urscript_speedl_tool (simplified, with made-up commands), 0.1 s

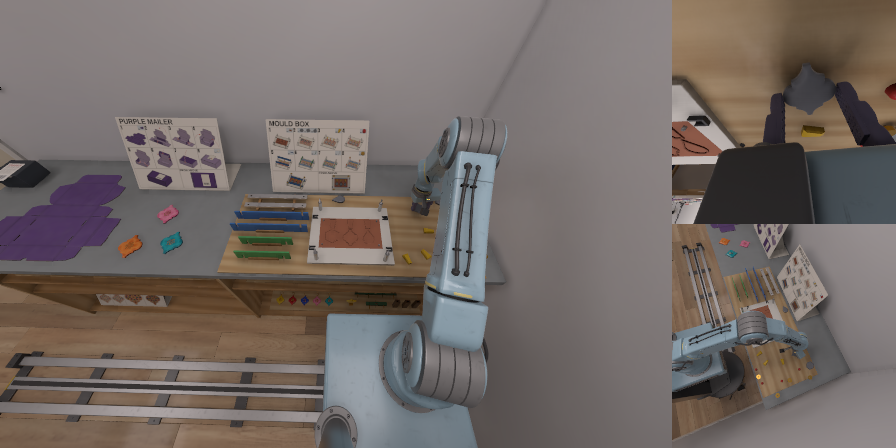R 322 699 599, 0 100 1, 99 0 14, 51. Base. Head 1 54. Camera 742, 0 80 59, 100 0 0

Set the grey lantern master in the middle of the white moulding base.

speedl(in_tool([-0.060, -0.217, -0.087, 0.00, -0.03, 0.12]), a=5)
rq_move(95)
set_base([0.000, 0.000, 0.00])
set_head([0.00, 0.00])
